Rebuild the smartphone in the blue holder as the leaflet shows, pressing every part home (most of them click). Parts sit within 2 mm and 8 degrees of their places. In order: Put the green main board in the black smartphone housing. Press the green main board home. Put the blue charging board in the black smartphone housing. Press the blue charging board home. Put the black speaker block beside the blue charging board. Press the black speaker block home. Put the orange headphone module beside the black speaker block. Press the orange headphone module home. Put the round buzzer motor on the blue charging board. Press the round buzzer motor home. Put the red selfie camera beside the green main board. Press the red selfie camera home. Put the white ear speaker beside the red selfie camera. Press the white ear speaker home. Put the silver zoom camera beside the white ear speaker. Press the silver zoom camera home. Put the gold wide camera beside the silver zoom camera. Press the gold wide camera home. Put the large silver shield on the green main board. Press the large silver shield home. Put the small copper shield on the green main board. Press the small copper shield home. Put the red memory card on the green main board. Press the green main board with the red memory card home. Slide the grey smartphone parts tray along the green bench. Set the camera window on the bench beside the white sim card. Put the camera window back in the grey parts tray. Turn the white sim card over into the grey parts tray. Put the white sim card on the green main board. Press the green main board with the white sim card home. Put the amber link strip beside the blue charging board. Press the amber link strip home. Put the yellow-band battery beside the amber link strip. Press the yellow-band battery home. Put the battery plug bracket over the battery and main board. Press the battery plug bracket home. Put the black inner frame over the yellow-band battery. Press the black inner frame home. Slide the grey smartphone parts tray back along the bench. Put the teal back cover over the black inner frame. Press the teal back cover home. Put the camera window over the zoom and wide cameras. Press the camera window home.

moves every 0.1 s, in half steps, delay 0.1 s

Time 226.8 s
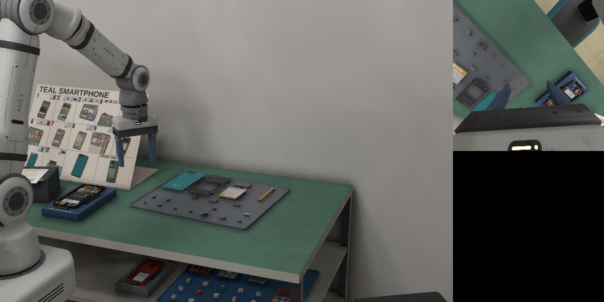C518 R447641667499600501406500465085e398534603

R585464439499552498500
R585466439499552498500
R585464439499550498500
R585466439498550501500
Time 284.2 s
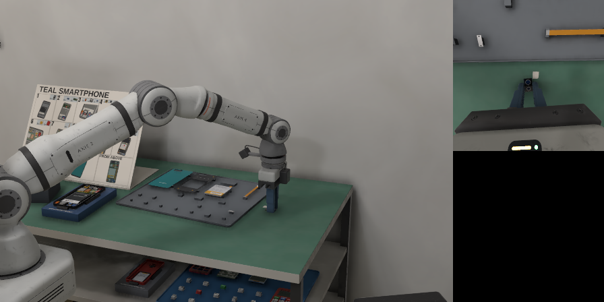C518 R534680675499600501539500592017e459591629

hold
hold
R500498500500502500505
hold
hold
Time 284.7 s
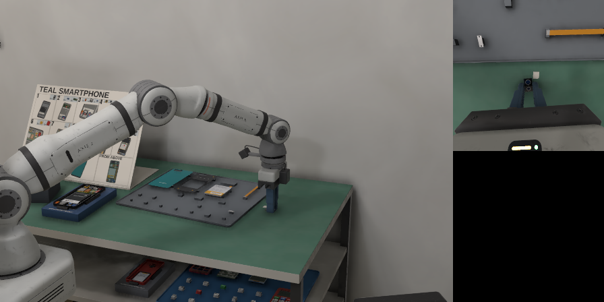C518 R534680675499600501540500592022e459591629

R500500500
R500498500
R500494500
hold
R500496500
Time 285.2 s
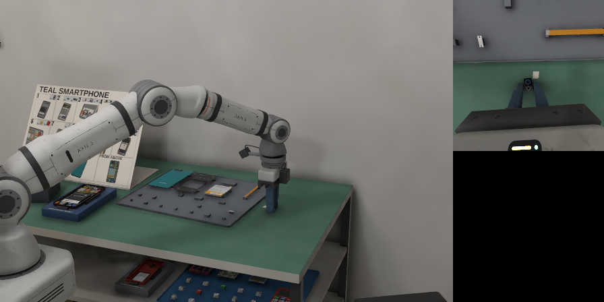C518 R534679675499600501540500592022e459591629

hold
hold
hold
R498494504500496496500
R495488508498492489493
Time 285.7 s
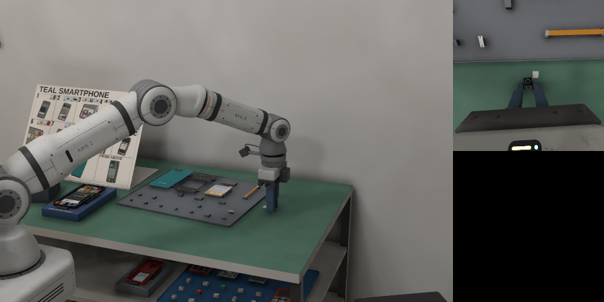C518 R534679675500600501540500592022e459591629

R490486518495484477500
R485490525489478467500
R484492528488478465500
R487496524490482471500
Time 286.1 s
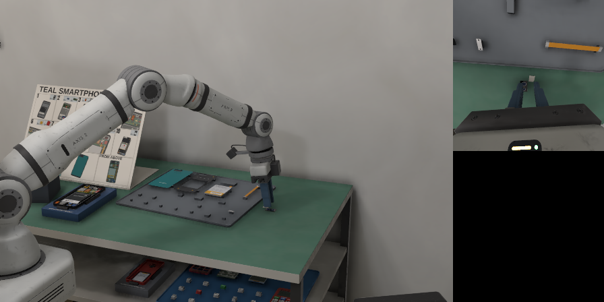C518 R532677680519598496528498596022e453583631

R492502514494488483500
R497508507498494492493
hold
hold
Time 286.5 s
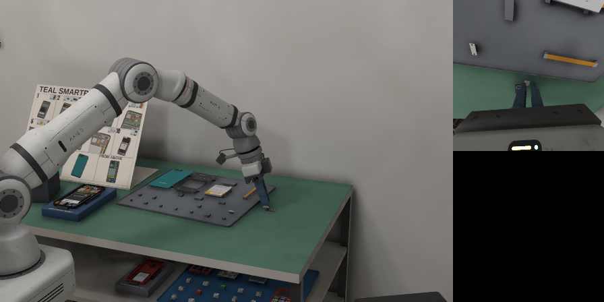C518 R530677682530595494520500598009e448579634

R500500500
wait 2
R500498500500500500503
R500498500500500500503
R500500500500500500503
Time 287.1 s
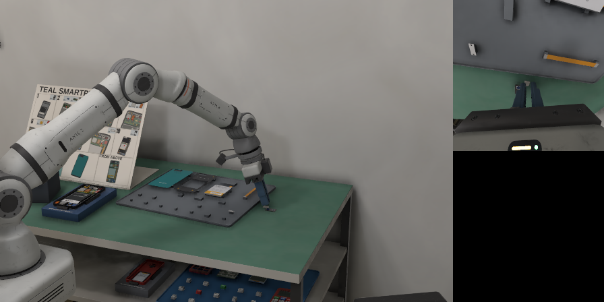C518 R530677682530595494520500598012e448579634

R499500498500500500496
hold
hold
hold
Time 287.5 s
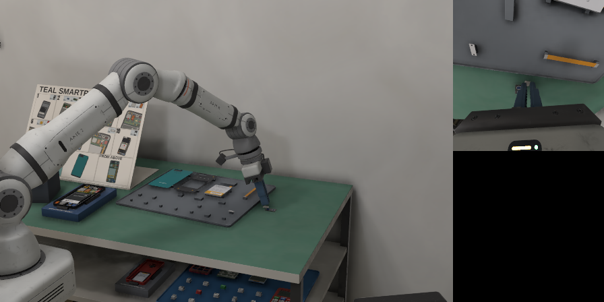C518 R530678682530595494520500598006e448579634

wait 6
R501500497500500500494
R500502496
hold
hold
hold
